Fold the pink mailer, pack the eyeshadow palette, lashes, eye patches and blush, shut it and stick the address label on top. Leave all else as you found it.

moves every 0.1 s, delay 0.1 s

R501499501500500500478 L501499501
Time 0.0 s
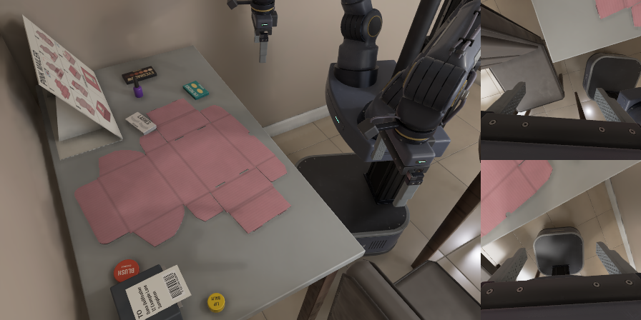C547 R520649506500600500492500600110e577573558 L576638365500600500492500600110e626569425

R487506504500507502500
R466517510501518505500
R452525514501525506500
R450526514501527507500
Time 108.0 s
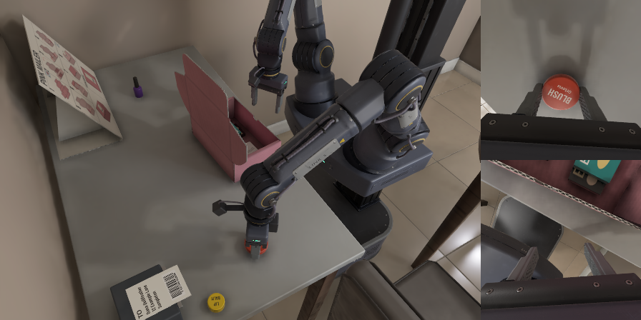C547 R526685481500600500412500548073e548580540 L513692362499600500511500599056e573595391

R501496501500500500460 L527454527500493500500
R500478500500500500460 L533460533500491500500
R498458499500499501460 L536465536500490499500
R492449498499496502460 L536466539501490499500
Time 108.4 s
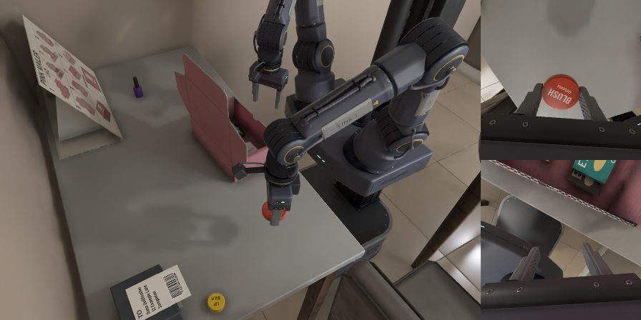C547 R526678481500600500412500548060e550580543 L524673374498600499500501600056e590584398

R486448497498491503460 L533467541501490499500
R478449494496487505462 L523470545500489499500
R471448492495483507500 L513472552500487499500
R468448492495482508500 L498478556501487499500
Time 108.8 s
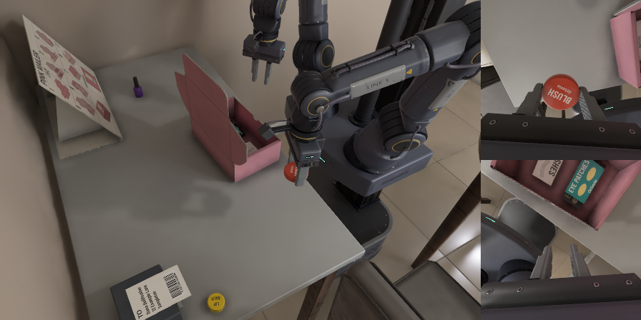C547 R518655479494600494406496534020e558580549 L537660393499600499484501599056e610579404

R467449492495482508500 L484484555501488500500
R466450491495481508500 L472491553501489500500
R467451489495481508500 L465496549500490500500
R466453483495480509500 L461499547500490500500
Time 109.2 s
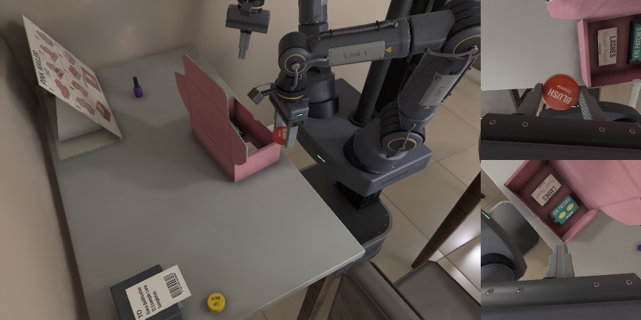C547 R504632475485598484401486507000e558580549 L528654416500600499466500594056e607578407

R465457476494479509500 L460501546501490500500
R465465467493478509500 L461511541501490501500
R466473459492477508500 L465524535501490501500
R470485451491478507500 L477537520500492501500
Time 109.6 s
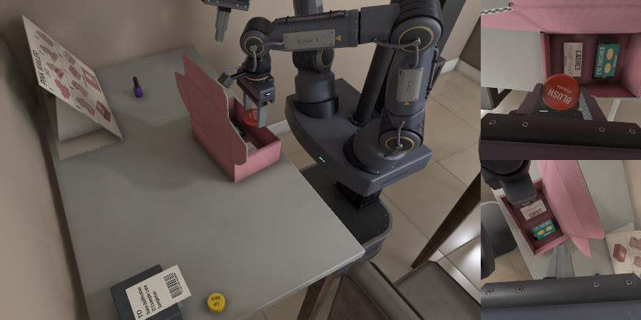C547 R488615463481593469406474478000e549579541 L511657436500600500452500588056e587580416

R472494445490478506500 L486548508500494501500
R476503443490479505500 L495550501
R479508446491482504500 L499549499
R489506467494490503500 L501546499
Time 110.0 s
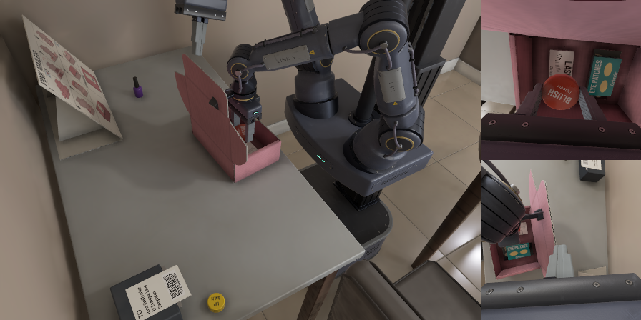C547 R476614440487587452420462453000e534582528 L505678440500600500446500584056e574584421

R497502488 L502543500500499500500
L502528500
R501500500500500500500 L501513500
L501504499
